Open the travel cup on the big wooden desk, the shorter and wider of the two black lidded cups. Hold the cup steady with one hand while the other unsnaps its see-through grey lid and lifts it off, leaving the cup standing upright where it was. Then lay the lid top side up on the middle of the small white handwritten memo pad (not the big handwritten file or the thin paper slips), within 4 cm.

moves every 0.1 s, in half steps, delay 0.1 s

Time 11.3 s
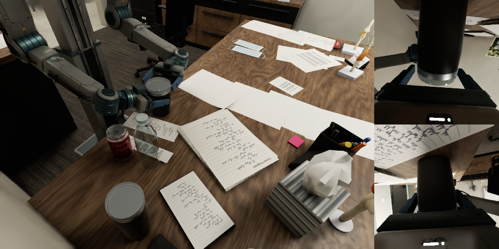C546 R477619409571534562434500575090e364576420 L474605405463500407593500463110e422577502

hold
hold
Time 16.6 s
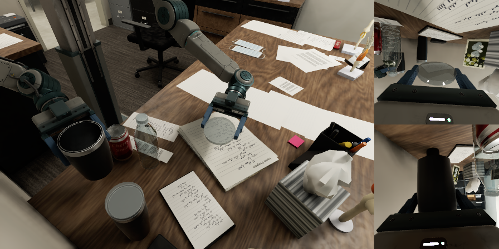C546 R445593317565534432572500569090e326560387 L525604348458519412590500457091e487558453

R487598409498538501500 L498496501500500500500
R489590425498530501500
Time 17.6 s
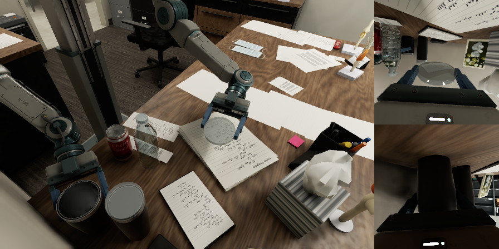C546 R443619296546534418587500548090e344570386 L525604347458520412590500457091e487558453

hold
R498496501
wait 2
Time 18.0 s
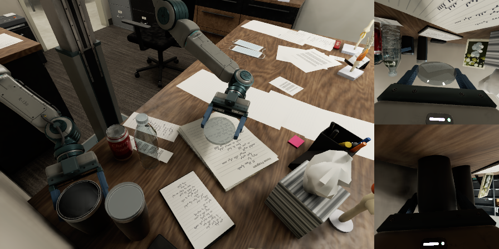C546 R443619296546534418587500548090e344570386 L525605348458520412590500457091e487558453

hold
hold
R500496503
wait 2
R500496503500500500512
hold
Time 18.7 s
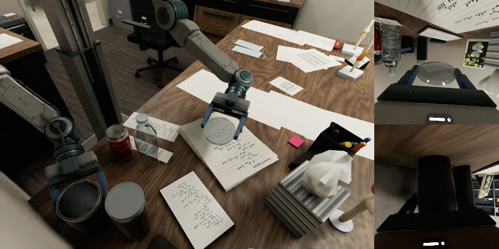C546 R443619296545534418588500548090e344570386 L525604347458520412590500457091e487558453

hold
hold
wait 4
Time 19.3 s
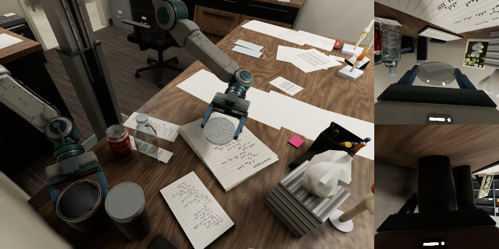C546 R443619296545534418588500548090e344570386 L525604347458520412590500457091e487558453

hold
hold
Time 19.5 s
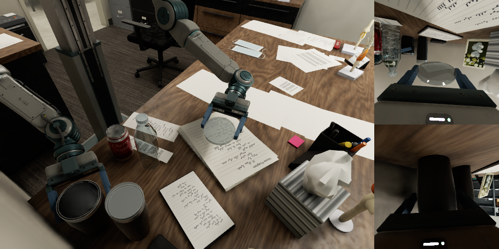C546 R443618296545534418588500548102e344570386 L525604347458520412590500457091e487558453

R495494507
R485482526
R475462545
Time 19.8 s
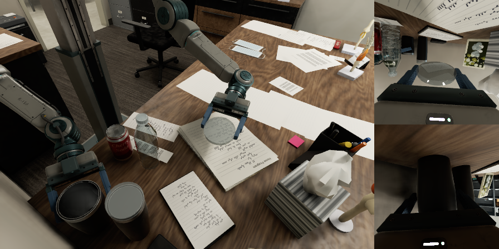C546 R443618296545534418588500548102e344570386 L525604347458520412590500457091e487558453

R471428556
R477394553500500500500
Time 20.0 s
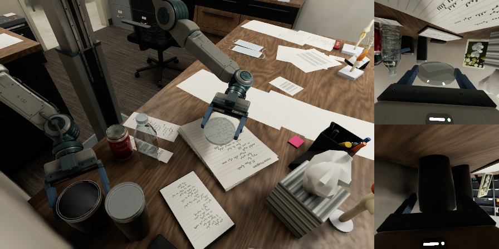C546 R441617298545534418588500548102e342569387 L525605347458520412590500457091e487558453

R491370539507494502500
R516364528514488504500
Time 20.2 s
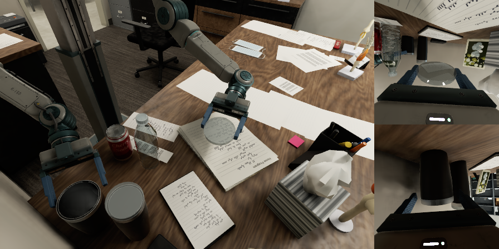C546 R439610303545534418588500548102e337567389 L525604348458520412590500457091e487558453

R551376530521478509500
R584398541526474512500
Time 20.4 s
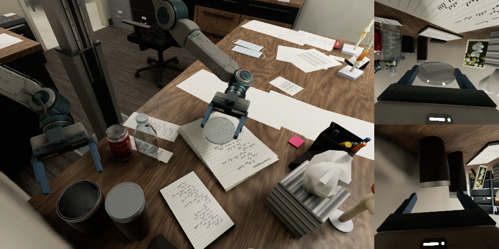C546 R439599305547537420587499550102e332564386 L525604348458519412590500457091e487558453

R612426555528470515500
R629448567531468515500
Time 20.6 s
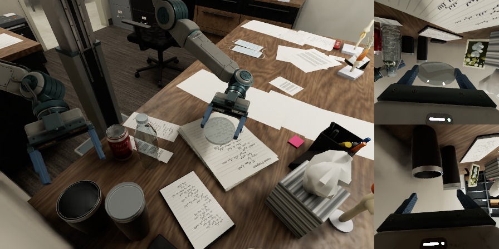C546 R444590307550543425583498555102e332563380 L525604347458520412590500457091e487558453

R637470573533466517500
R641484575534466519500
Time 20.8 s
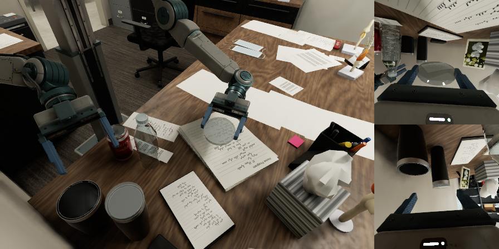C546 R454586311554551433579497561102e340567380 L525604347458520412590500457091e487558453

R642494576534464519500
R641500578534464521505
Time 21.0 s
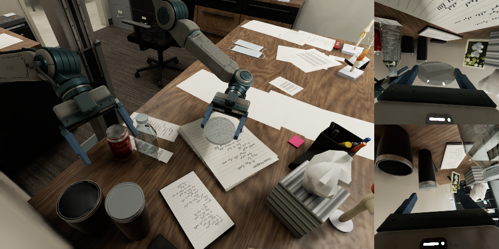C546 R465585317557560443574495567102e352573381 L525604348458520412590500457091e487558453

R641502578534464521500
R639504579533464524500
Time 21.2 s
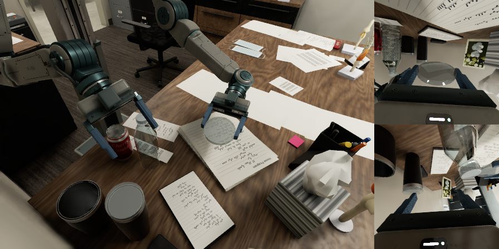C546 R473585321558566452569492572102e367577384 L525604348458520412590500457091e487558453

R638504577532466525500
R637506576529468525500
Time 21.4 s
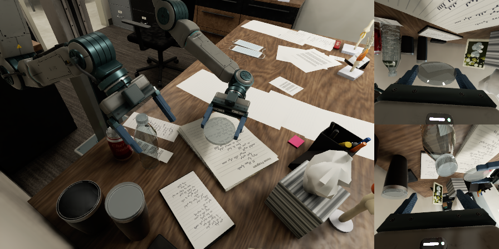C546 R487586328557575466561489579102e382579386 L525604347458520412590500457091e487558453

R634510573528470524500
R629514569524474522500
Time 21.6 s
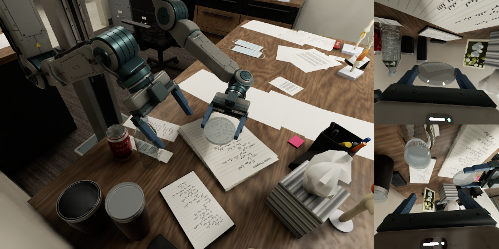C546 R498586334554581478554486583107e397579388 L525605347458520412590500457091e487558453

R618518563520478520500
R604522556515482518500
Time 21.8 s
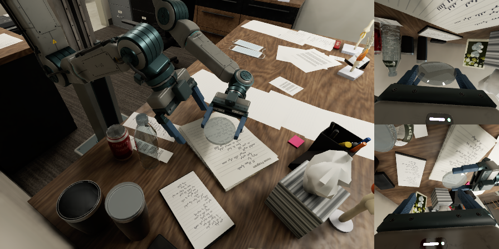C546 R509588339550586488549483586107e410576390 L525605348458520412590500457091e487559453

R583530546512486514500
R561532535509490511500
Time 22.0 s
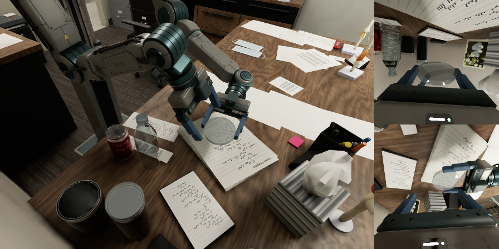C546 R518590343546589495545482587107e421573391 L525605348458520412590500457091e487559453

R535524523
hold
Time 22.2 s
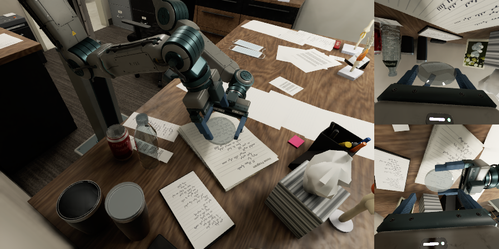C546 R524593346543590499543481588107e426571392 L525605348458520412590500457091e487559453

hold
hold
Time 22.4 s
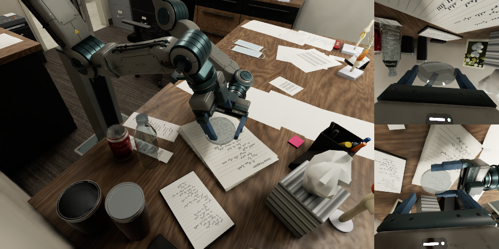C546 R526594348542591500542480588107e428570392 L525605348458520412590500457091e487559453

hold
R501514502
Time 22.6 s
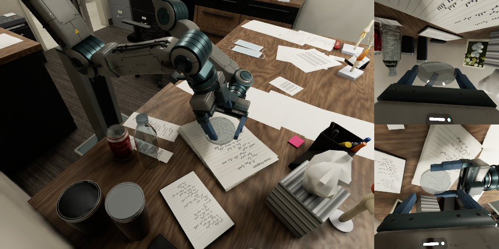C546 R526594348542591500542480588107e428570392 L525604348458520412590500457091e487559453

R504532505
R504546507
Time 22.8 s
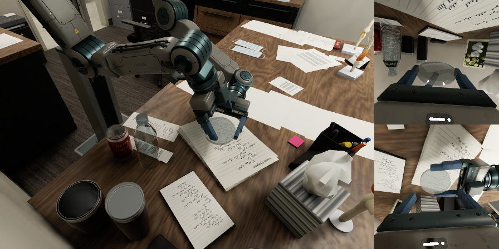C546 R526595348542591500542480588107e428570392 L525604348458520412590500457091e487559453

R504548507
R502542509
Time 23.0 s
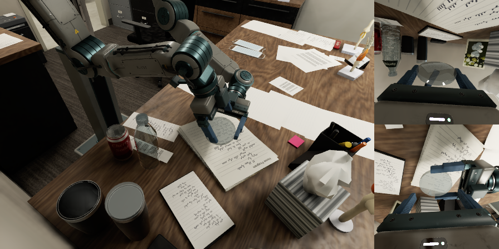C546 R527598348542591500542480588107e428571393 L525605348458520412590500457091e487559453

R501534507
R501522507
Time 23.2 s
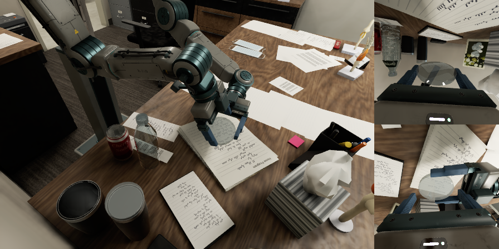C546 R527602348542591500542480588107e427571393 L525604348458520412590500457091e487559453

hold
hold
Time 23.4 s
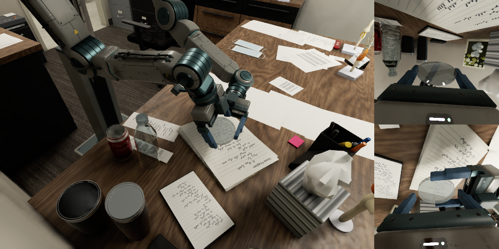C546 R527605349542591500542480588107e427571394 L525604348458520412590500457091e487559453

R498498501500498500463
hold
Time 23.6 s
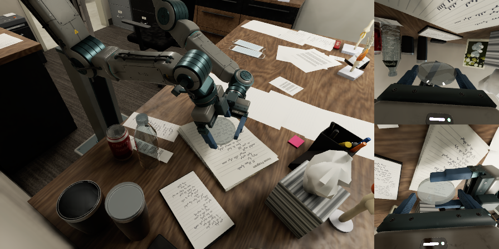C546 R527605349542591500542480588107e427571394 L525604348458520412590500457091e487559453

hold
hold
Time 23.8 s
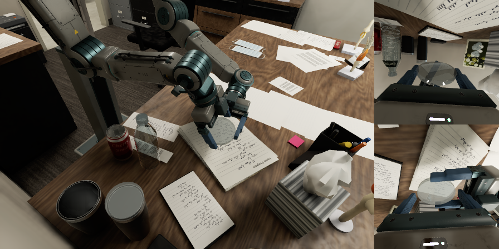C546 R527605349542591501542480589107e427571394 L525604348458520412590500457091e487559453

hold
hold
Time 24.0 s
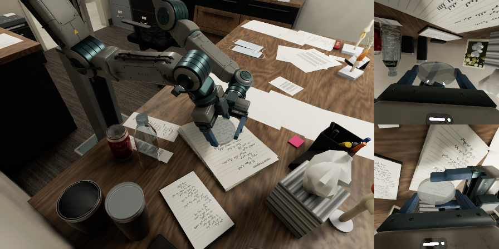C546 R527605349542591501542480589091e427571393 L525604348458520412590500457091e487559453

hold
hold
L498496501500500500519
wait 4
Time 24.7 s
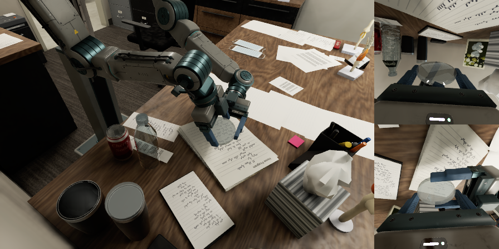C546 R527605349542591501542480589091e427571393 L525604347458520412590500457099e487559453

hold
R494500490 L504494517
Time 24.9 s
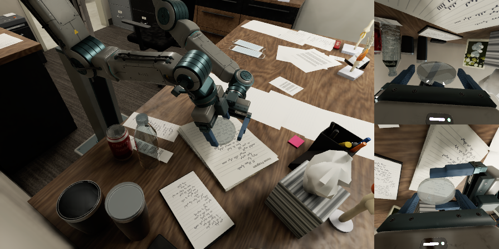C546 R527605349542591501542480589091e427571393 L525604347458520412590500457110e487559453

R489504468498498501500 L516492541
R480512436494494502500 L528490568
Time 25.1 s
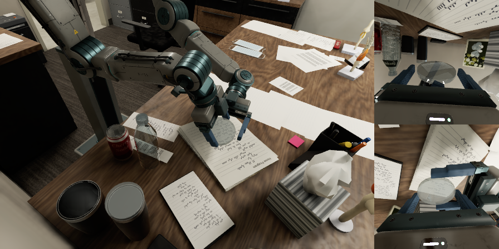C546 R527605348542591501542480589091e427571393 L526604348458520412590500457110e487559453

R471518407488488505500 L538492588
R462524386484484506500 L541496596
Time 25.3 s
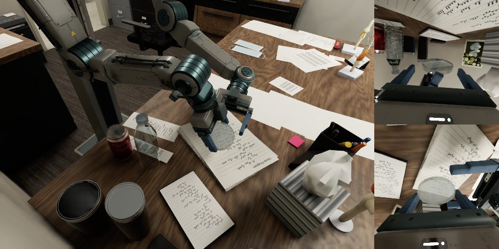C546 R526607343541591500540482590091e426571390 L528604354458520412590500457110e486561456

R454530371482480507500 L539502590502500499500
R449536368481480505500 L529502569
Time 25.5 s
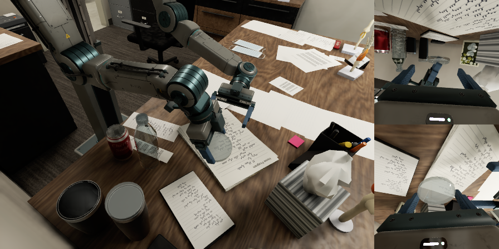C546 R523608337540592499537485592091e424571383 L531604359458520412590500457110e486563461

R444542372481480505500 L518502543
R446548383483482504500
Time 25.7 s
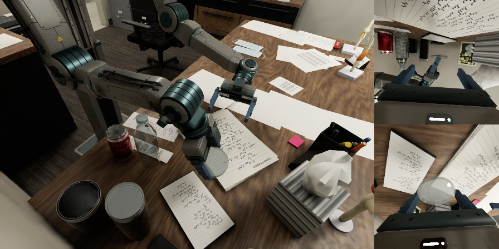C546 R519612324538592496531491595091e422570376 L534604367458521412590500457110e487565466

R452554399485486504500
R464558423490490503500
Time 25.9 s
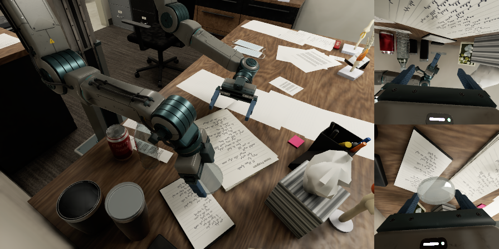C546 R514616314537593493526496596091e419570369 L535604368458521412590500457110e488565467

R475560448
R484550472
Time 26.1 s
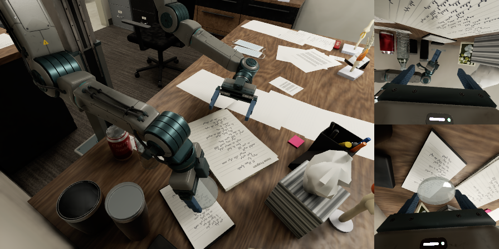C546 R512621308537593492524499597091e417569365 L535604368458521412590500457110e488565467

hold
R496512498
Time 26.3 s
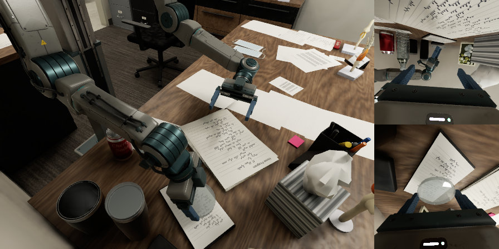C546 R511625306536593492523499597091e417568363 L535604368458521412590500457110e488565467

hold
hold
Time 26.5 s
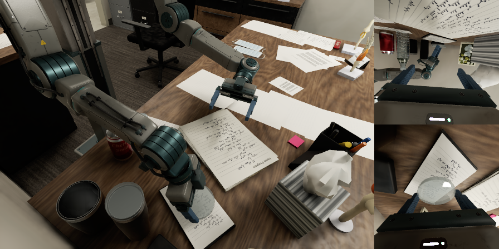C546 R510626305536593492523500597091e416568363 L535604368458521412590500457110e488565467

hold
R498512501
R500526500
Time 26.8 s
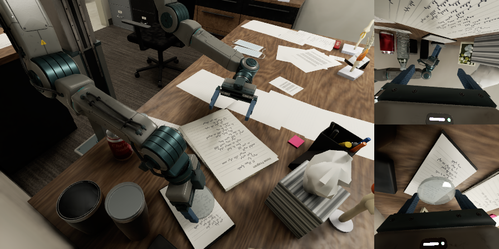C546 R510627305536593492523500597091e417568363 L535604368458521412590500457110e488565467

R500538500
R500538500
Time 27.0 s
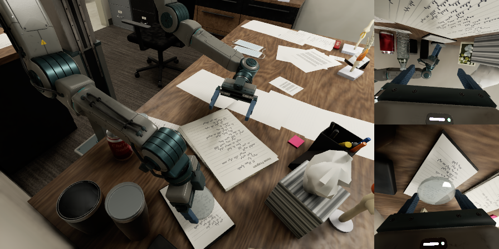C546 R510628305536593492523500597091e417568363 L535604368458521412590500457110e488565467

R498530501
R498518501499500498519
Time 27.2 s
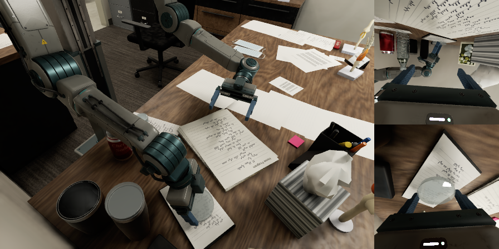C546 R510632305536593492523500597091e418567363 L535604368458521412590500457110e488565467

hold
hold
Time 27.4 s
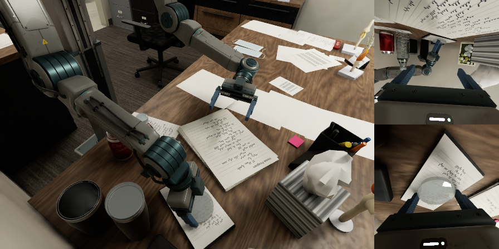C546 R510634305536593492523500597091e418567363 L535604368458521412590500457110e488565467

hold
hold
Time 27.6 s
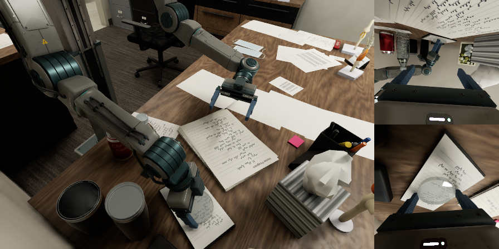C546 R510634305537593491523500597106e418567363 L535604368458521412590500457110e488565467

hold
hold
hold
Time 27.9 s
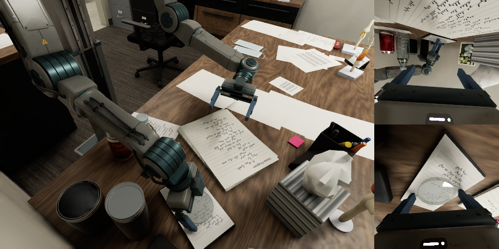C546 R510635305537593491523500597110e418567363 L535604368458521412590500457110e488565467

R498474501
R498448501
R498420501
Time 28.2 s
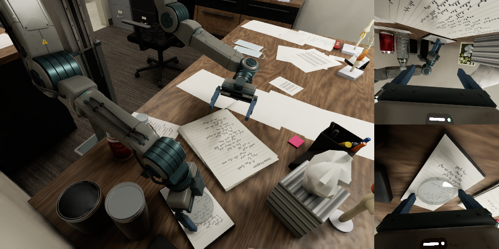C546 R510634305537593491523500597110e418568363 L535604368458521412590500457110e488565467

R500402503
R498396504
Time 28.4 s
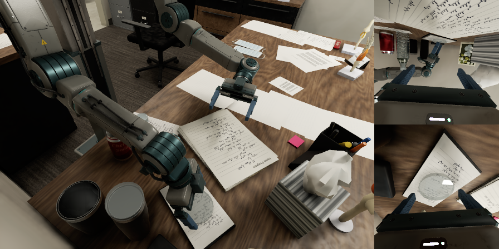C546 R510629305537593491523500597110e417568363 L535604368458521412590500457110e488565467

R500398503
R498410501
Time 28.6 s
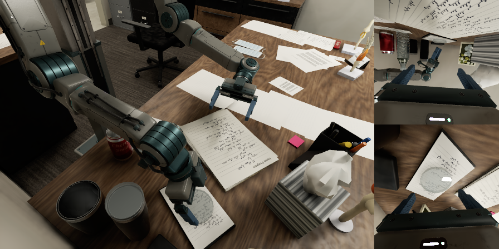C546 R510621305537592491523500597110e416568362 L535604368458521412590500457110e488565467

R498424501
R498448501
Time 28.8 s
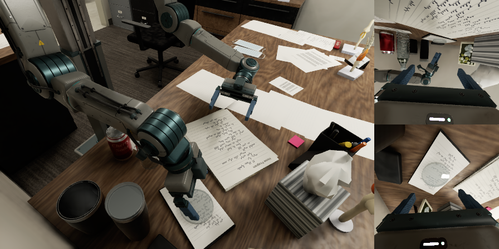C546 R510613305537593491523500597110e415568362 L535604368458521412590500457110e488565467

hold
hold
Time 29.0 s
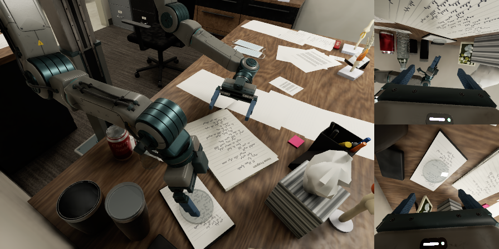C546 R510608305537593491523500597110e415568361 L535604368458521412590500457110e488565467

hold
hold
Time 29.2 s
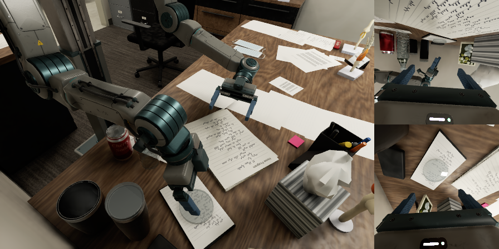C546 R510607305537593491523500597110e416567361 L535604368458521412590500457110e488565467

hold
hold
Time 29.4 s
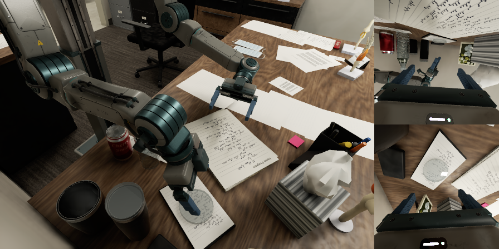C546 R510607305537593491523500597110e416567361 L535604368458521412590500457110e488565467

hold
hold
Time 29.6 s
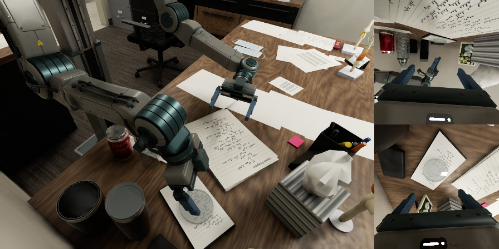C546 R510607305537593491523500597110e416567361 L535604368458521412590500457110e488565467

hold
hold
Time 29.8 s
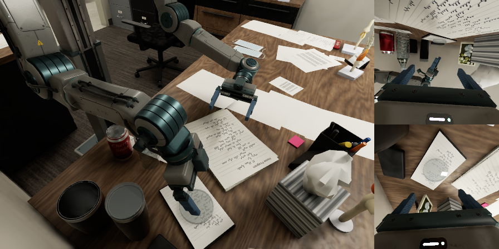C546 R510607305537593491523500597110e416567361 L535604368458521412590500457110e488565467

hold
